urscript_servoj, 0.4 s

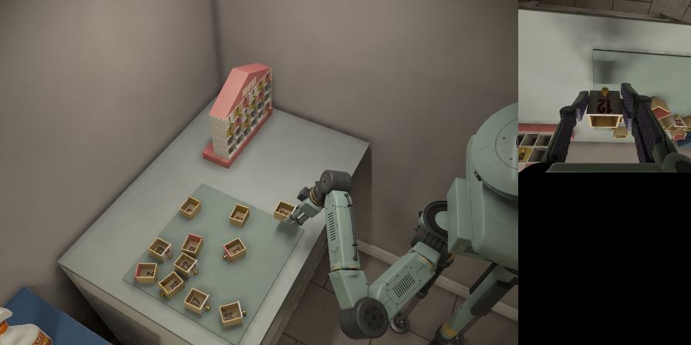R joints -64 94 62 132 -90 -95 -58, 647 -27 112, 42 -8 -90, 18 98 0, 49. Torso joints 555. Base. Camera 547 758 1255, 18 -62 -76, -97 -26 -1
servoj([-1.1107, 1.6361, 1.0886, 2.3103, -1.5652, -1.6525, -1.0187])
rq_move(151)
set_torso([0.555])
set_base([0.000, 0.000, 0.0000])

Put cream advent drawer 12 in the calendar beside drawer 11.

servoj([-1.1092, 1.6383, 1.0864, 2.3061, -1.5667, -1.6530, -1.0165])
rq_move(170)
